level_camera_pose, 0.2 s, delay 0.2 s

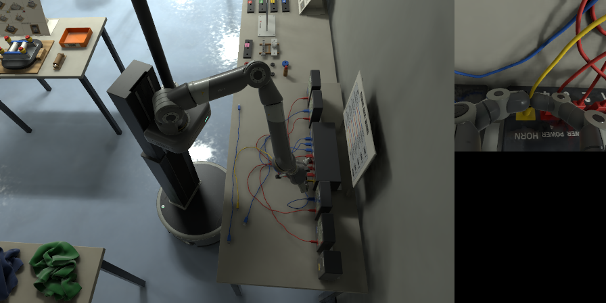R 273 1463 680, 46 88 6, 0 -7 100, 0, tips 0 -13 158, 30 112 167, 0 9 160, -30 112 167. Base. Camera 1507, -7 86 51, 100 8 0
R568866420546588506500493600000t500500500i500500500m500500500r500500500 B500500500

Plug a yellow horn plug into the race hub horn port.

R569866420547588506500493600009t500492500i500511492m500508500r500511491
